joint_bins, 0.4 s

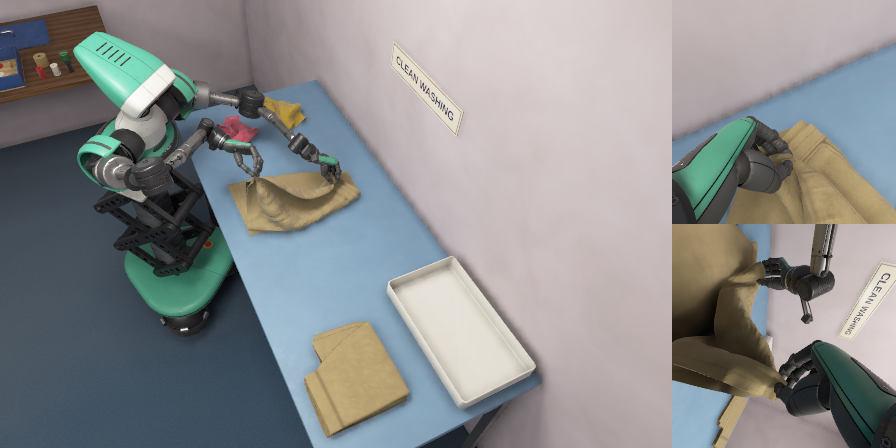R joints 127 20 -103 124 -136 96 -142, 489 -20 1053, 62 -63 -47, 71 70 0, 0, tips 18 46 121, 22 62 126, 4 59 126, -12 53 122, -27 55 110. L joints 77 33 -65 76 32 -78 92, 703 205 873, 22 -20 -96, -69 -73 0, 0, tips 16 -45 121, 21 -61 125, 4 -59 125, -13 -54 122, -27 -56 109. Torso joints 203. Base. Camera 1150 -1123 2320, -19 60 -77, 94 33 2

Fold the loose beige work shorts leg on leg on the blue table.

127 127 127 127 127 127 128 0 128 128 128 128 128 128 128 128 128 128 128 128 128 128 128 117 147 137 145 128 163 148 0 128 128 128 128 128 128 128 128 128 128 128 128 128 128 128 128 128 128 128
